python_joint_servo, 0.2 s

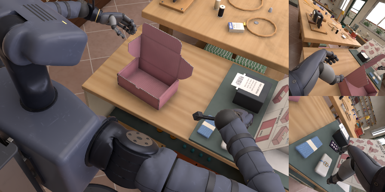R joints 52 82 -72 123 33 -58 46, 477 -401 889, 6 -31 -95, 99 11 3, 95, tips 15 -8 124, 23 102 125, 6 102 126, -10 40 67, -22 39 60. L joints 80 39 -107 51 0 50 156, 670 175 942, -25 -88 -39, -97 24 8, 52, tips 15 -14 124, 21 -80 126, 4 -81 126, -12 -81 122, -27 -83 109. Torso joints 686. Base. Camera -187 -395 1800, 54 30 -78, 52 -86 3
right.servo_j([0.910, 1.439, -1.252, 2.141, 0.584, -1.010, 0.809])
right.gripper.move(0.095)
right.move_thumb(0.015, -0.008, 0.124)
right.move_index(0.023, 0.102, 0.125)
right.move_middle(0.006, 0.102, 0.126)
right.move_ring(-0.010, 0.040, 0.067)
right.move_little(-0.022, 0.039, 0.060)
left.servo_j([1.395, 0.679, -1.872, 0.894, 0.000, 0.872, 2.730])
left.gripper.move(0.052)
left.move_thumb(0.015, -0.014, 0.124)
left.move_index(0.021, -0.080, 0.126)
left.move_middle(0.004, -0.081, 0.126)
left.move_ring(-0.012, -0.081, 0.122)
left.move_little(-0.027, -0.083, 0.109)
torso.move(0.686)
base.move(0.000, 0.000, 0.000)

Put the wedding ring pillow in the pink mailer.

right.servo_j([0.893, 1.430, -1.260, 2.128, 0.561, -0.995, 0.823])
right.gripper.move(0.094)
right.move_index(0.023, 0.101, 0.125)
right.move_middle(0.006, 0.101, 0.126)
right.move_ring(-0.010, 0.040, 0.066)
right.move_little(-0.021, 0.038, 0.060)
left.servo_j([1.395, 0.680, -1.872, 0.897, -0.001, 0.868, 2.727])
left.move_index(0.021, -0.079, 0.126)
